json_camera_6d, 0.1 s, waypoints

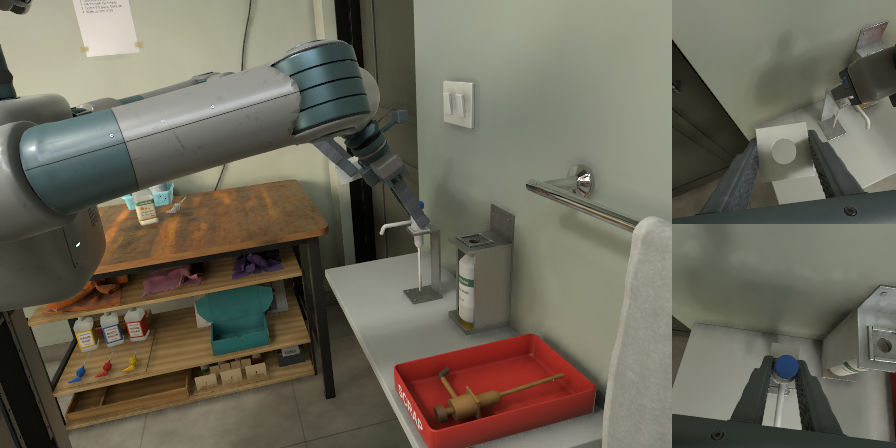R 171 -13 974, 56 73 39, 23 31 -92, 29. L 35 -132 1078, 74 64 21, -3 35 -94, 57. Base. Camera 522, -9 -93 -34
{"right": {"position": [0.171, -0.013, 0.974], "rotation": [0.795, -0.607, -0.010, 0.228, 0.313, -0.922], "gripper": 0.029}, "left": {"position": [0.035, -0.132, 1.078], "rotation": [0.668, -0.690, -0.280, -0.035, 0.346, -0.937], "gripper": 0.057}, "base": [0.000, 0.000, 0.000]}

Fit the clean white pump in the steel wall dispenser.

{"right": {"position": [0.166, -0.061, 0.957], "rotation": [0.793, -0.609, -0.013, 0.228, 0.316, -0.921], "gripper": 0.000}, "left": {"position": [0.035, -0.132, 1.078], "rotation": [0.674, -0.685, -0.277, -0.036, 0.344, -0.938], "gripper": 0.047}, "base": [0.000, 0.000, -0.001]}
